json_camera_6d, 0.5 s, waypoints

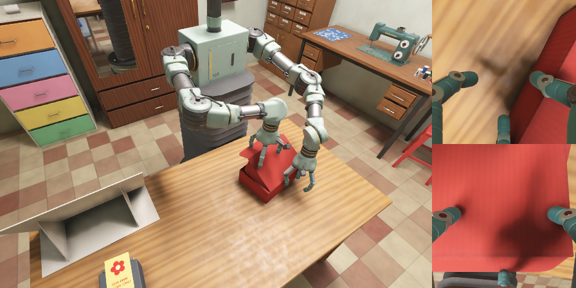R 202 40 979, -2 69 73, -98 12 -15, 118, tips 0 -67 146, 58 33 146, -58 33 147. L 345 164 977, -10 84 54, -99 -2 -14, 73, tips 0 45 147, 38 -23 147, -39 -23 147. Base. Camera 876, 1 -70 -71
{"right": {"position": [0.202, 0.040, 0.979], "rotation": [0.190, 0.716, -0.671, -0.981, 0.123, -0.147], "gripper": 0.118, "thumb": [0.000, -0.067, 0.146], "index": [0.058, 0.033, 0.146], "middle": [-0.058, 0.033, 0.147]}, "left": {"position": [0.345, 0.164, 0.977], "rotation": [0.107, 0.548, -0.829, -0.989, -0.024, -0.143], "gripper": 0.073, "thumb": [0.000, 0.045, 0.147], "index": [0.038, -0.023, 0.147], "middle": [-0.039, -0.023, 0.147]}, "base": [0.000, 0.000, 0.000]}

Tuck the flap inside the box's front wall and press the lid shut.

{"right": {"position": [0.219, 0.064, 0.975], "rotation": [0.190, 0.654, -0.732, -0.981, 0.160, -0.112], "gripper": 0.116, "thumb": [0.000, -0.067, 0.147], "index": [0.057, 0.034, 0.147], "middle": [-0.057, 0.033, 0.147]}, "left": {"position": [0.345, 0.164, 0.978], "rotation": [0.106, 0.549, -0.829, -0.990, -0.024, -0.142], "gripper": 0.074, "thumb": [0.000, 0.046, 0.146], "index": [0.039, -0.023, 0.147], "middle": [-0.039, -0.023, 0.147]}, "base": [0.000, 0.000, 0.000]}
